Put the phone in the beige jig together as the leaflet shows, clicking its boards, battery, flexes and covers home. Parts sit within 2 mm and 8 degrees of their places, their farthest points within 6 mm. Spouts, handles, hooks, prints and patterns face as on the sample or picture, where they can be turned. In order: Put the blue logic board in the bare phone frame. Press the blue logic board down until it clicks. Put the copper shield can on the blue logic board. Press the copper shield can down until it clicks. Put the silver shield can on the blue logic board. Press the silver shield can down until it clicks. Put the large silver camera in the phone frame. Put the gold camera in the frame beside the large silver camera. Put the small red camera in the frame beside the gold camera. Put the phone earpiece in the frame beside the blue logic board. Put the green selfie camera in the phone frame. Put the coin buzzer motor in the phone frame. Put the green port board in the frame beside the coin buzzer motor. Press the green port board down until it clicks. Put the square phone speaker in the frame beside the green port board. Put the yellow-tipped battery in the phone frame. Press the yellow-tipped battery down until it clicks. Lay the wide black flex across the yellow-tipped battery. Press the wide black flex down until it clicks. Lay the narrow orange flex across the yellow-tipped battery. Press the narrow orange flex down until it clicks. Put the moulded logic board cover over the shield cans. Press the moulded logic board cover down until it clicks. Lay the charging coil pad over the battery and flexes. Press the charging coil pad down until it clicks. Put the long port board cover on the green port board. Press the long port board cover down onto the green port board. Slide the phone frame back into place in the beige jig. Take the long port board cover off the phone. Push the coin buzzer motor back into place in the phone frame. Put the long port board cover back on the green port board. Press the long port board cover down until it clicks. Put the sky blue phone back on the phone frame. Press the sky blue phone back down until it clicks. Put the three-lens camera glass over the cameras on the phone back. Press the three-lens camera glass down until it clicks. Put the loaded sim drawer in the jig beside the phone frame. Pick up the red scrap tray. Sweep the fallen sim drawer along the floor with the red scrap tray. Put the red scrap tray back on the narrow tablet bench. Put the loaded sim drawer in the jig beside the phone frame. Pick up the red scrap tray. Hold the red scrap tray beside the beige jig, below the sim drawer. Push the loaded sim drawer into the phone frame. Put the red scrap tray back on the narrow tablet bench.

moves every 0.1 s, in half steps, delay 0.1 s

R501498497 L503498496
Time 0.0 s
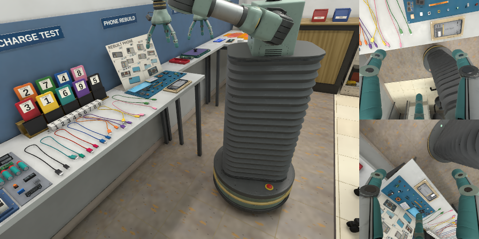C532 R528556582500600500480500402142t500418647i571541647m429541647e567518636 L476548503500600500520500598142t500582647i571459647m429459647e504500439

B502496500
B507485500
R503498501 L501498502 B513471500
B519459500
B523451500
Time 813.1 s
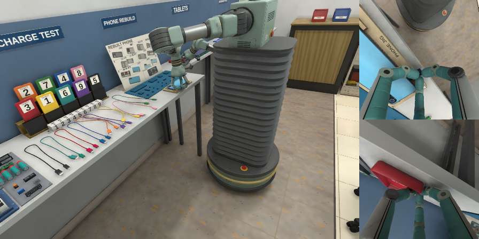C532 R494622668440570539446500416000t500490645i505504644m494504644e596605644 L492623533511599492580487442007t500514632i508496631m490495632e477539473

Rt500512494i487491491m513491491 Lt500497498i499501499m503501498
Rt500511494i488492492m512492492 Lt500498499i500500501
R503500501t500510494i489492492 Li501499501m502501499
Rt500510495i490493493m511493493 Li502499501m501501499
Rm510494494 Lt500499499m501500499
Rt500511494i488492492m512492492
Rt500512493i487491491m513492491 Li501499501
Rt500513493i486491490m514491490
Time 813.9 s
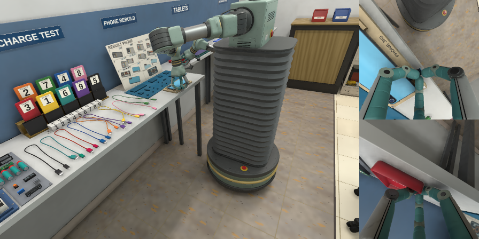C532 R494622667440570539446500416000t500490646i505504644m494504644e596605644 L492623532511599492580487442006t500514633i507496631m490495632e477539473

Rt500518489i480487484m521487484 Lt500497499i499501499m502501498
Rt500520487i478486481m523486481
Ri477486481 Li498501499
Li499500500
Lt500498499m502501499
Li501499501m501501499
hold
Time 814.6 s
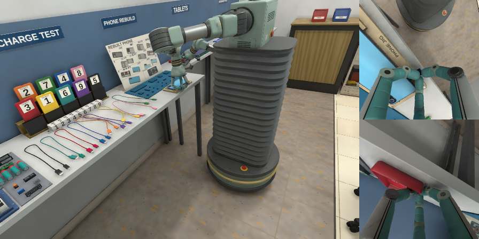C532 R494622668440570539446500416000t500491645i505504644m494504644e596605644 L492623532511599492580487442005t500514633i506496631m490495632e477539473

Lm501500499
Lt500499499
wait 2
R505480497 Li501500501
R510464492
R514450483500498500500t500518489i480487484m520488484
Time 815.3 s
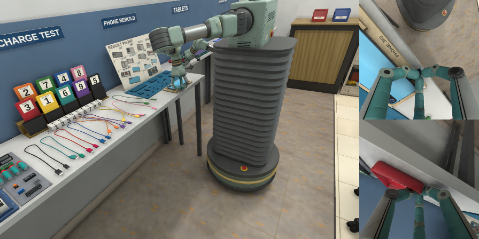C532 R495622667440570539446500416000t500491645i505504644m495504644e596605644 L492623533511599492580487442006t500514633i507496631m490495632e477539473

R520454473500496500500t500514493i485490489m516490489
R527464453500488500500t500516491i482488486m518489486
R532476434500478500500t500518489i480487484m521488484
R535484419500466500500t500521487i478486481m523486481
R535490419500462500500
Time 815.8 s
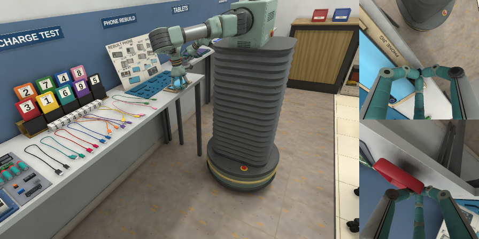C532 R499613659438570534452500412000t500490646i505504644m494503644e597606644 L492623533511599492580487442007t500514633i508496632m490495632e477539473

R524494444500472500500
R512496473500486500500
hold
hold
hold
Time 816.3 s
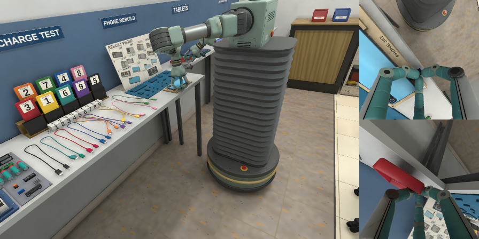C532 R503612647433571522469500405000t500490645i505504644m494503644e603606645 L492623533511599492580487442007t500514633i508496632m490495632e477539473

R504496498507496505500
R506496494515492510500
R508498489518490513500
R509498488517490514500
R514498479512486509500e530506500
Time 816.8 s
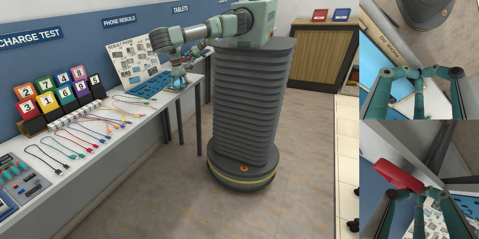C532 R504612647430567524472504404000t500490645i505504644m494503644e606607645 L492623533511599492580487442007t500514633i508496632m490494632e477539473

R519496469506480506500e529502507
R523494458502474504500e531496515
R527494453500470504500e536490519
R527494449500468504500
R528496448499466503500
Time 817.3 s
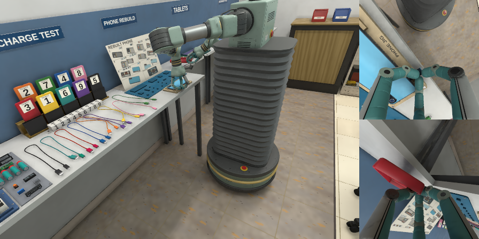C532 R507611639422561515488510401000t500490645i505504644m494503644e614607647 L492623533511599492580487442007t500514633i508496632m490494632e477539473

R528496451499466503500
R528498451499468503500
R529498450499468503500
R528496448501468502500
R529496450501468502500
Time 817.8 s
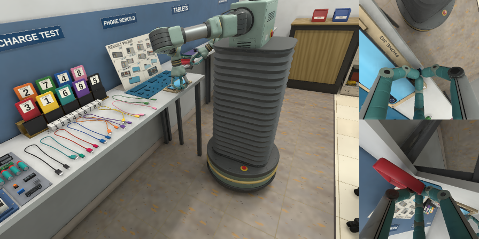C532 R514611626420559494515509401000t500490645i505504644m494503644e622604652 L492623533511599492580487442007t500514633i508496632m490494632e477539473

R528496448499468503500
R531498449498468501500e515486515
R530498447498468501500
R531498449500468500500
R529498450500466500500
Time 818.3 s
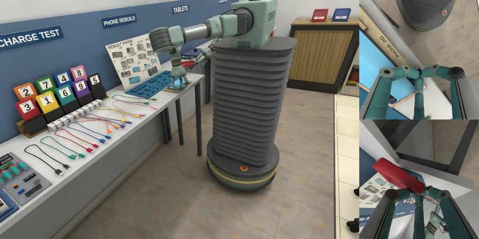C532 R520611613423558473539509408000t500490645i505504644m494503644e626600656 L492623533511599492580487442007t500514633i508496632m490494632e477539473

R529498450500464500500
R527500453500466500500
R519500469500478500500
R511498487
hold
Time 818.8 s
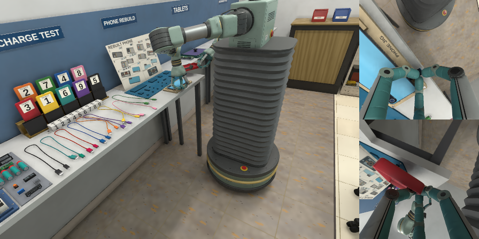C532 R526611602433559455561509421000t500490645i505504644m494503644e626596661 L492623533511599492580487442007t500514633i508496632m490494632e477539473

hold
hold
R504498495501494502500
R508498489503490501500
R514498479503482501500
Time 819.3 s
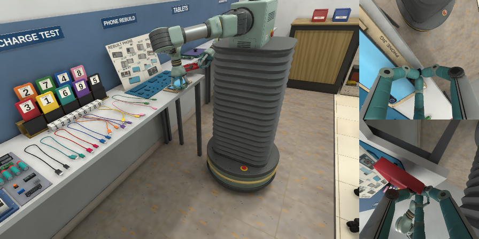C532 R527612601434559453563510423000t500490645i505504644m494503644e626596661 L492623533511599492580487442007t500514633i508496632m490494632e477539473

R517498473500478500500
R524500464500472500500 L500498500
R528502455500470500500e488498502
R531504449500470500500
R533504443500472500500
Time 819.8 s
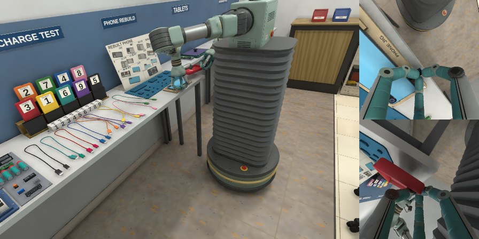C532 R532612593445559442577510437000t500490645i505504644m494503644e624593663 L492623533511599492580487442007t500515633i508496632m490494632e477539473

R539506438500472500500
R545508432500474500500
R552514424500474500500
R551518418502476499500
R535524419502482499500e478542455
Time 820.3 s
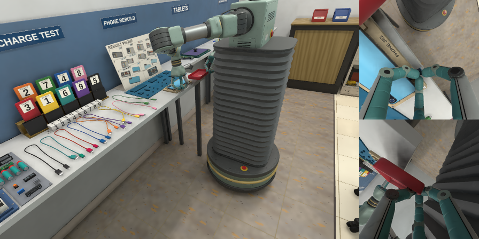C532 R542615577459560431589510455000t500490645i505504644m494503644e621596660 L492623533511599492580487442007t500515633i508496632m490495632e477539473

R515530423504488498500e472548445
R492542427504496498500
R476550427504502500500
R466548425504506500500
R461536425505508497500
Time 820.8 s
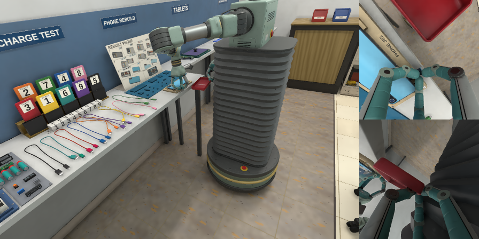C532 R543623561464562430592510461000t500490645i505504644m494503644e615607647 L492623533511599492580487442007t500515633i508496632m490495632e477539473

R456520424505508497500e448540414
R452508426504510500500
R453502430504512500500
R455500438504512498500e446514434
R463498449502512499500e444500460
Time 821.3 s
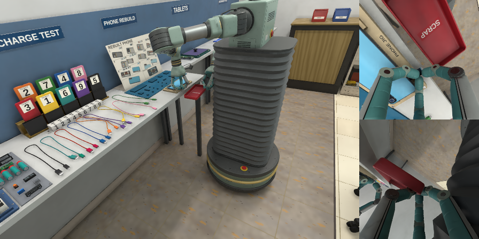C532 R531629542460565436588510454000t500490645i505504644m494503644e603616627 L492623532511599492580487442007t500515633i508496632m490495632e477539473

R471498464e449492482
R484496479501506502500e468490495
Re486494499
hold
hold
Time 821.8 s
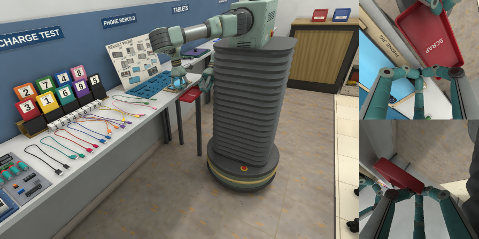C532 R526629535456566439586510450000t500490645i505504644m494503644e594616621 L492623532511599492580487442007t500515633i508496632m490495632e477539473

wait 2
R501496502498500501500
R499494503
R498494505496500502500
R498492505496500505500
R498494505496500505500
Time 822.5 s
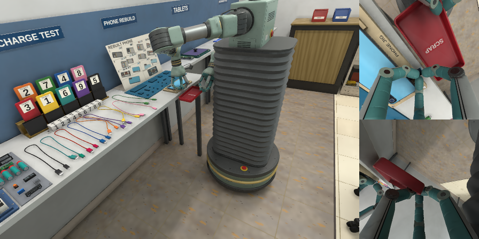C532 R526629535456566438586510450000t500490645i505504644m494503644e594616622 L492623532511599492580487442007t500515633i508496632m490495632e477539473

R499494503495502503500
hold
R500496500498500501500
hold
R503496501
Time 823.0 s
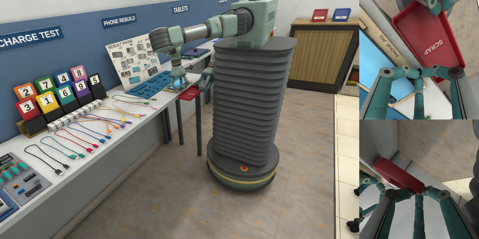C532 R525628536455563437585510449000t500490645i505504644m494503644e596616622 L492623532511599492580487442007t500515633i508496632m490495632e477539473

hold
hold
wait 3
L502496499
L502496499499500503500
L502498499497500504500
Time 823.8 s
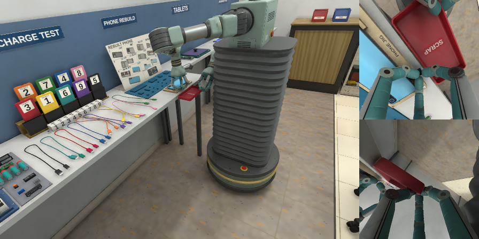C532 R525628536455563437586510449000t500490645i505504644m494503644e595616623 L492623532511599492580487442007t500515633i508496632m490495632e477539473

L502498499
L501496497496500502500
hold
Li500499500
L500498500498500501500
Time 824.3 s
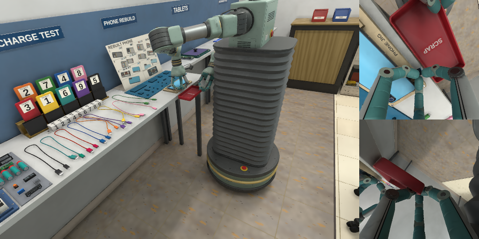C532 R525628536455563437586510449000t500490645i505504644m494503644e595616623 L492623532509599490580487442007t500514633i508496632m490494632e477538473

hold
Lt500498499
Lt500497499i499500500m502501499
Li498501499m502502498
hold
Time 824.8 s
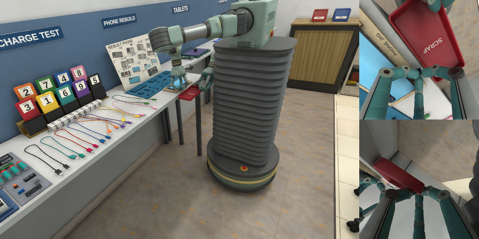C532 R525628536455563436586510449000t500490645i505504644m494503644e595616623 L491623532509599489580487442007t500514633i507496631m491494632e477538474

Li499500500m501501499
Li501500500
Lt500498499i501499501
hold
Li501499501
L503496501502500504500
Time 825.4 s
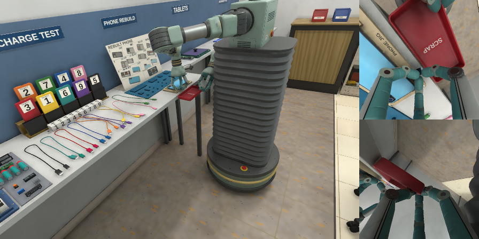C532 R525628536455563436586510449000t500490645i505504644m494503644e595616623 L491623532509599489580487442006t500514633i507496631m491494632e477538474

L503498501503500505500m500500499
L503498501506500506500
L503498501507500508500
L504498500505500509500t500499500i503498501m499499501
L506500499505500509500
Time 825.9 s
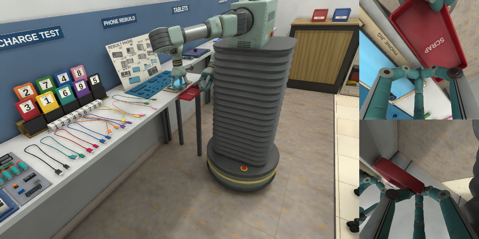C532 R525628536455563436586510449000t500490645i505504644m494503644e595616623 L491623532505600492581491442005t500513632i508495632m491494632e477539472

L506500499504500507500
hold
L503498501501500502500m499500500
hold
hold
Li502500501
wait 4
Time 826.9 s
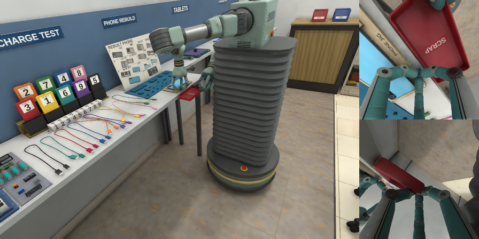C532 R525628536455563436586510449000t500490645i505504644m494503644e595616623 L491624532500600495581497441008t500512633i511495632m489494633e478539471

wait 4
L501498502
hold
hold
Li501499501
hold
Li501498501
hold
hold
hold
L502498499i501498502
L502498499498500501500
hold
L502498499
L499498498498500501500
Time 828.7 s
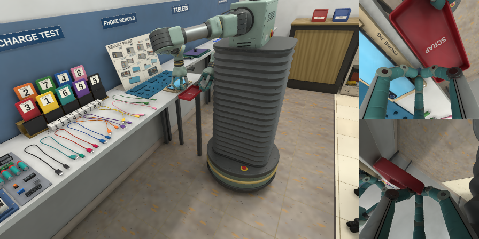C532 R525628536455563437586510449000t500490645i505504644m494503644e595616623 L491624532500600495581497441009t500512633i511494633m489494633e478539471

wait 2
L502500499
Li500499501
hold
Li500499500
hold
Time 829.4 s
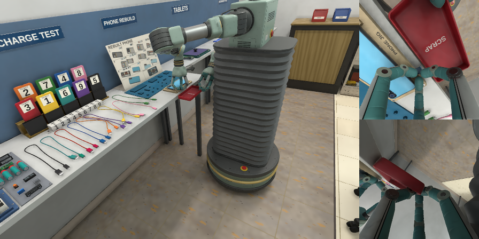C532 R525628536455563436586510449000t500490645i505504644m494503644e595616623 L491624532500600494581497441009t500512633i511494633m489494633e478539471

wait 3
L503498501
hold
L503496501
Li500498501
hold
Li499499501
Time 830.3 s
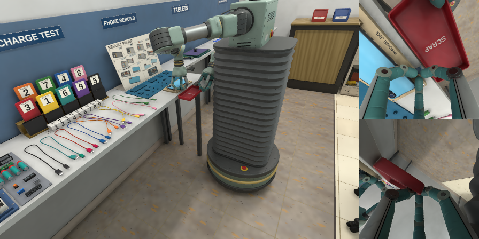C532 R525628536455563436586510449000t500490645i505504644m494503644e595616623 L491624532500600494581497441009t500512633i511494633m489494633e478539471

hold
Li499499500
hold
hold
hold
hold
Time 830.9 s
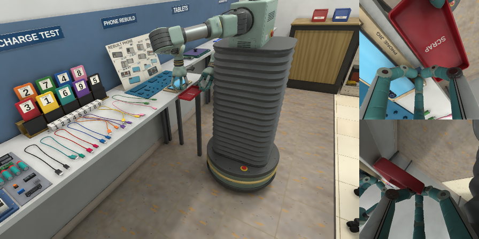C532 R525628536455563437586510449000t500490645i505504644m494503644e595616623 L491623532500600494581497441008t500512633i510493633m489494633e478539472

Li501500500
hold
hold
L504494498
L504490498
L504486500503500505500
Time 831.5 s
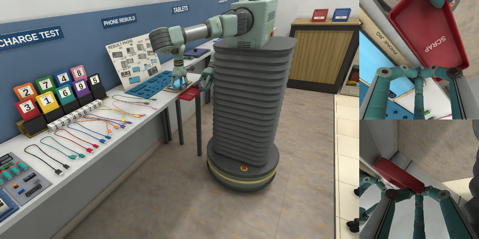C532 R525628536455563437586510449000t500490645i505504644m494503644e595616623 L491623531500600494581497441009t500512633i511494633m489494633e478539471

L504484500506500511500
hold
hold
hold
hold
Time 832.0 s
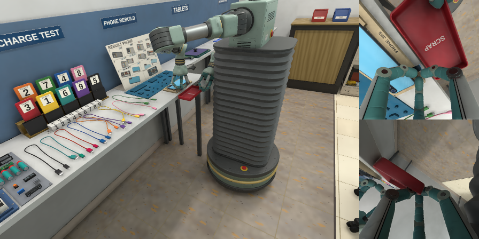C532 R525628536455563436586510449000t500490645i505504644m494503644e595616623 L491621531495600496581502441009t500512633i511494633m489494633e478538470

L502496504506498506500t500509500i507496500m493496500
L500492504512496509500t500517501i514492500m486492500
L503492505516496512500t500518501i515492499m485491500
L501492506517496514500t500511501i510494500
L503492505515496515500t500504499i505497500
L500492504515496515500m498499500
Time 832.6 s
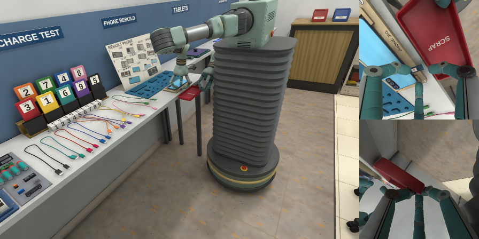C532 R525628536455563437586510449000t500490645i505504644m494503644e595616623 L491620532488599505582512444042t500530634i525486632m475485633e480539466

L502496504515498515500
L504498503513498516500
L504500503511498517500e500498500
L504500503508500514500e491478512
L503498501505500509500
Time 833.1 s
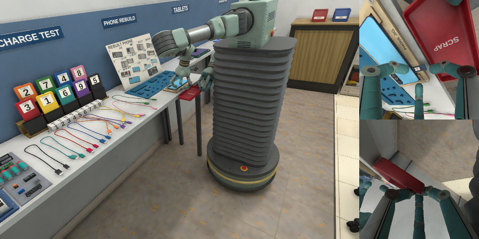C532 R525628536455563437586510449000t500490645i505504644m494503644e595616623 L490620533476596515581528448045t500531633i526485633m473484633e482540463

L503498501502500504500
hold
hold
hold
L504498498493502495500
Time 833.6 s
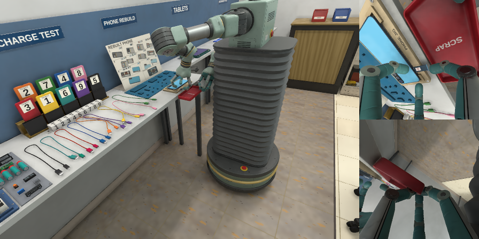C532 R525628536455563437586510449000t500490645i505504644m494503644e595616623 L490620534473595518579533449045t500531633i526485633m473484633e481538464

L504498495486506487500e493482520
L503498494479508482500
L502498495478508480500
L503498494478508480500
L504498495476508481500
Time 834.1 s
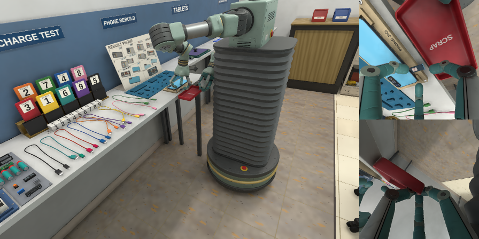C532 R525628536455563436586510449000t500490645i505504644m494503644e595616623 L491621532484599506580516442045t500531633i526485633m473484633e479534468

L504498495476510481500
L504498495477510483500
L505504493481506486500
L505508493486504492500
L506510494493502495500
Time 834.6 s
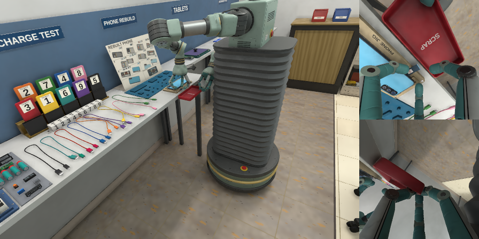C532 R525628536455563437586510449000t500490645i505504644m494503644e596616623 L491621530498599489576495436045t500531633i526485633m473484633e476531476

L504506498
hold
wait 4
L502498499
L501498497
hold
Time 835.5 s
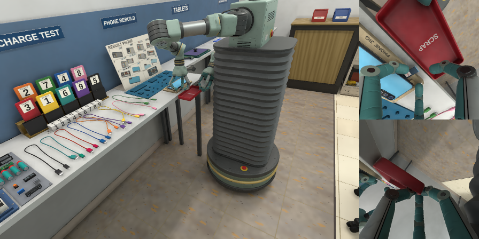C532 R525628536455563436586510449000t500490645i505504644m494503644e596616623 L492623529499599487576492435045t500531633i526485633m473484633e475532477

L501496497
L501496497
hold
hold
L502498499
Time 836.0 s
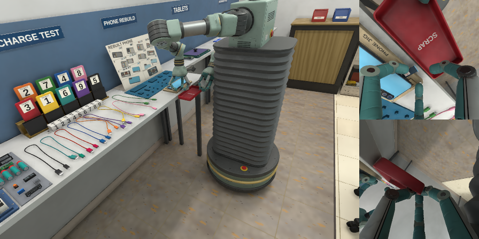C532 R525628536455563436586510449000t500490645i505504644m494503644e596616623 L491623529499599487576492435046t500531633i527484633m473484633e476532477

hold
L501498497
hold
hold
hold
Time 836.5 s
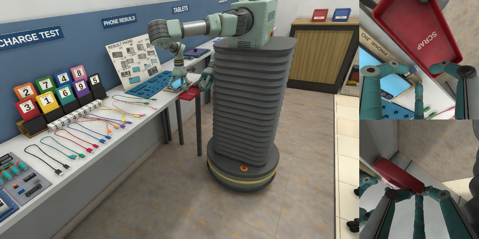C532 R525628536455563437586510449000t500490645i505504644m494503644e596616623 L491623528499599487576492435046t500531633i527484633m473484633e476532476

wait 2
L504496503
L505496504
L506496506
L506496506
L504488507503498501500
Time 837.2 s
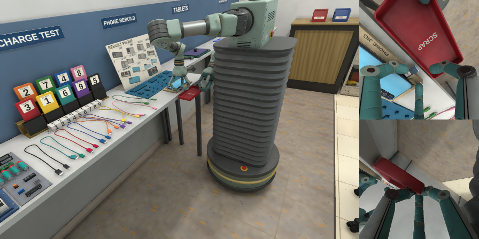C532 R525628536455563437586510449000t500490645i505504644m494503644e596616623 L491623529499599487576492435046t500531633i527484633m473484633e476532477

L503480510506496503500
L500480509514496508500
L499488507521498514500
L498494505525498516500
L500496504526498518500
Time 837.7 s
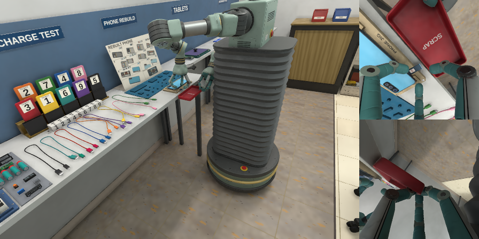C532 R525628536455563436586510449000t500490645i505504644m494503644e596616623 L491620531494600497577503437046t500531633i527484633m473484633e477531473

L501498506527496520500
L499500507527496520500
L499506507522496520500
L499510507518496520500
L503510505512498514500
